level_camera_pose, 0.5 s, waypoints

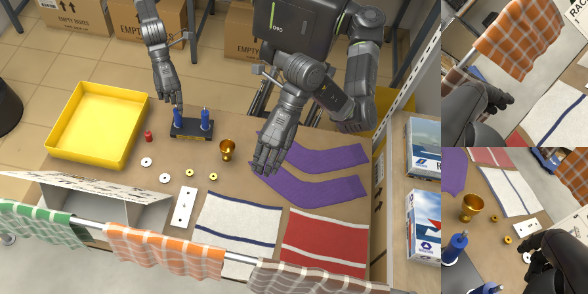R -138 998 825, 2 100 0, 34 0 -94, 71, tips 16 -12 123, 16 105 124, 6 44 77, -10 41 66, -21 39 59. L 125 832 521, 0 100 0, 50 0 87, 96, tips 15 12 123, 21 -106 124, 4 -106 125, -13 -107 122, -28 -104 102. Base. Camera 1173, 1 84 54, 100 -1 0
R465750456502600500534500406071t500500500i500500500m500500500r500500500l500500500 L531708380500600500550500587096t500500500i500500500m500500500r500500500l500500500 B500500500

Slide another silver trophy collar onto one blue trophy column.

R464750454502600500532500405058t500512502i500493502m500499498 L532708380500600500550500587096
